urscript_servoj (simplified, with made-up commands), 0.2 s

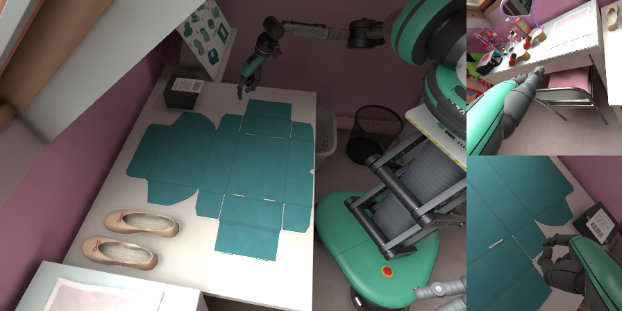R joints -14 49 35 108 56 -82 9, 381 -500 818, -22 13 -97, 94 -23 -25, 0, tips 33 79 95, 29 110 121, 5 40 64, -10 38 59, -22 38 54. L joints 49 68 -12 124 67 -96 35, 469 306 1056, 0 0 -100, -100 0 0, 28, tips 56 -104 74, 26 -140 101, 4 -154 102, -18 -145 97, -40 -123 85. Torso joints 218. Base. Camera 790 270 1539, -23 -57 -78, -92 40 -2
right: servoj([-0.2462, 0.8600, 0.6092, 1.8918, 0.9840, -1.4390, 0.1542])
right: rq_move(255)
right: set_thumb([0.033, 0.079, 0.095])
right: set_index([0.029, 0.110, 0.121])
right: set_middle([0.005, 0.040, 0.064])
right: set_ring([-0.010, 0.038, 0.059])
right: set_little([-0.022, 0.038, 0.054])
left: servoj([0.8586, 1.1796, -0.2023, 2.1582, 1.1707, -1.6736, 0.6187])
left: rq_move(180)
left: set_thumb([0.056, -0.104, 0.074])
left: set_index([0.026, -0.140, 0.101])
left: set_middle([0.004, -0.154, 0.102])
left: set_ring([-0.018, -0.145, 0.097])
left: set_little([-0.040, -0.123, 0.085])
set_torso([0.218])
set_base([0.000, 0.000, 0.0000])

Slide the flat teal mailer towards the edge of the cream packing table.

right: servoj([-0.3334, 0.8753, 0.6834, 1.8792, 0.9924, -1.4176, 0.1192])
right: set_thumb([0.033, 0.078, 0.095])
right: set_little([-0.022, 0.037, 0.055])
left: servoj([0.8609, 1.1789, -0.2036, 2.1579, 1.1699, -1.6750, 0.6184])
left: set_index([0.027, -0.143, 0.098])
left: set_ring([-0.018, -0.145, 0.098])
set_base([0.000, 0.000, 0.0002])
